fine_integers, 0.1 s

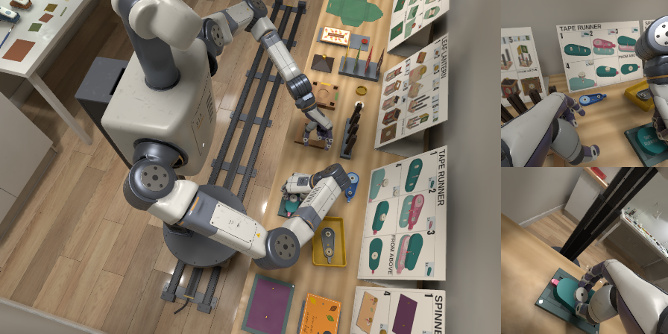R 411 -11 848, 0 -1 -100, -99 11 0, 22, tips 15 28 124, 23 66 125, 7 65 125, -10 41 65, -21 39 58. L 463 181 916, -1 -56 -83, -100 6 -3, 39, tips 15 -10 124, 15 -84 125, 6 -44 74, -10 -40 66, -21 -39 59. Base. Camera 344 -465 1942, -9 44 -89, 98 19 0
41099,-1110,84790,20935,-23274,97,2211,1464,2817,12415,2344,6554,12518,662,6502,12505,-953,4061,6470,-2112,3895,5829,46300,18122,91639,18168,-19503,5894,3897,1530,-970,12428,1491,-8367,12523,637,-4367,7422,-989,-4044,6643,-2146,-3901,5932,0,0,0

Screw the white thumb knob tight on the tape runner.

41086,-1196,84790,15095,-27548,91,629,1614,4002,12156,2285,5928,12390,649,5901,12357,-953,4061,6170,-2012,3895,5529,46275,18068,91669,18165,-19508,5895,3881,1526,-981,12430,1501,-8432,12522,638,-4374,7406,-991,-4045,6643,-2134,-3906,5958,2,11,-2
